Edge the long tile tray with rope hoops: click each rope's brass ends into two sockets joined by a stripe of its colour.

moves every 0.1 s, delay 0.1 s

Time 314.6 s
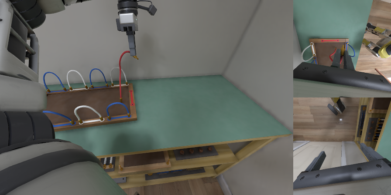C541 R595561242500600500465500594110e592476176 L485539365506598482497482402011e428497327 E535541

B500500574
B500500569
B500500562
B500500554
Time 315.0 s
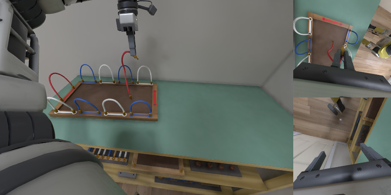C541 R595561242500600500465500594110e592476176 L485539365506598482497482402011e428497327 E535541

B500500545
B500500535
L501500500 B500500523
R501500499 B500500512
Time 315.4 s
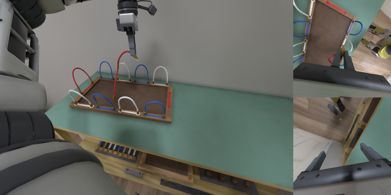C541 R595561242500600500465500594110e592476176 L485539365506598482497482402011e429497327 E535541

L502500500
hold
hold
hold
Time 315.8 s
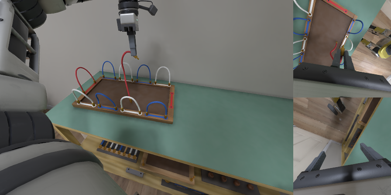C541 R595561242500600500465500594110e592477176 L485539365506598482497482402011e429497327 E535541

hold
L500500500500499500500
L501500501500497500500
L501500502500494501500
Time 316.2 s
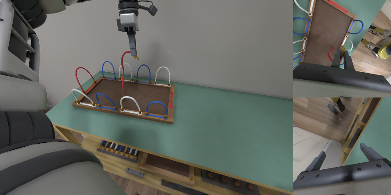C541 R595561242500600500465500594110e592477176 L485539365506598482499482402011e429497327 E535541

L501500503499490502500
L502500504499487502500
L503500504500485502500
L503499505500483502500
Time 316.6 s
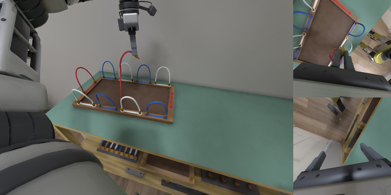C541 R595561242500600500465500594110e592477176 L486539366507598483518482403011e430496328 E535541

L503499505499481502500
L503500505499481502500
L503500506499481502500
L503500506499481502500
